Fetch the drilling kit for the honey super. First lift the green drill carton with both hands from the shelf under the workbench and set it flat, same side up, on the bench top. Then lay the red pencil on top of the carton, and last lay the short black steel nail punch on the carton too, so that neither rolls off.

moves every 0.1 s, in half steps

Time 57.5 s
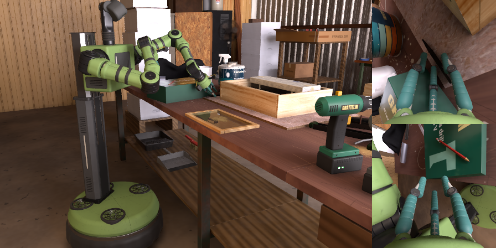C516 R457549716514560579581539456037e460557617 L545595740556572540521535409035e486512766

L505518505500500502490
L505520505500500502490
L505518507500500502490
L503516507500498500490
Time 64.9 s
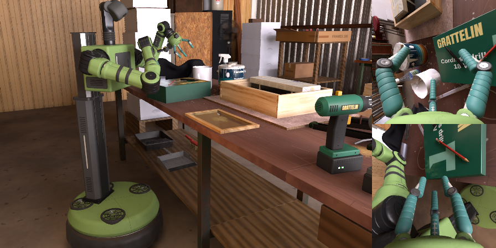C516 R458550716514560579581539456037e460558617 L504536764564573478436535432102e440554801

done
